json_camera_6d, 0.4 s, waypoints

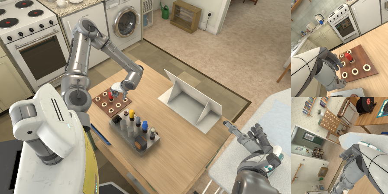R 299 89 598, -17 -68 71, 89 21 41, 104, tips 9 -10 133, 25 112 135, 7 113 135, -11 113 131. L -160 -4 1241, -1 65 76, 87 38 -32, 36, tips 14 -24 134, 26 -77 136, 7 -77 135, -11 -44 71. Camera 1116, 1 -64 -76
{"right": {"position": [0.299, 0.089, 0.598], "rotation": [0.427, -0.699, -0.574, 0.889, 0.208, 0.409], "gripper": 0.104, "thumb": [0.009, -0.010, 0.133], "index": [0.025, 0.112, 0.135], "middle": [0.007, 0.113, 0.135], "ring": [-0.011, 0.113, 0.131]}, "left": {"position": [-0.160, -0.004, 1.241], "rotation": [0.498, -0.657, 0.566, 0.867, 0.384, -0.318], "gripper": 0.036, "thumb": [0.014, -0.024, 0.134], "index": [0.026, -0.077, 0.136], "middle": [0.007, -0.077, 0.135], "ring": [-0.011, -0.044, 0.071]}}

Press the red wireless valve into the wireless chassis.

{"right": {"position": [0.299, 0.089, 0.598], "rotation": [0.428, -0.698, -0.574, 0.889, 0.209, 0.408], "gripper": 0.104, "thumb": [0.009, -0.010, 0.133], "index": [0.025, 0.112, 0.135], "middle": [0.007, 0.113, 0.135], "ring": [-0.011, 0.113, 0.131]}, "left": {"position": [-0.229, -0.060, 1.304], "rotation": [0.850, -0.401, 0.342, 0.527, 0.651, -0.546], "gripper": 0.036, "thumb": [0.014, -0.024, 0.134], "index": [0.026, -0.077, 0.136], "middle": [0.007, -0.077, 0.135], "ring": [-0.011, -0.044, 0.071]}}
